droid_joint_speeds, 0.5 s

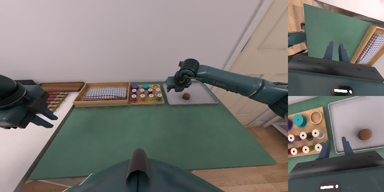R joints 81 46 -81 105 -120 78 58, 555 -190 88, 50 1 -87, 4 -100 1, 36. L joints 98 84 -79 136 -82 97 -37, 317 312 152, 15 0 -99, 99 0 15, 18. Torso joints 282. Base. Camera 113 -4 437, 75 -3 -66, -4 -100 0

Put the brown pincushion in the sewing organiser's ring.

[-0.07, 0.31, 0.05, -0.09, 0.07, -0.18, -0.32, 0.67, 0.00, 0.00, 0.00, 0.00, 0.00, 0.00, 0.00, 0.83, 0.000, 0.000, 0.000, 0.000]
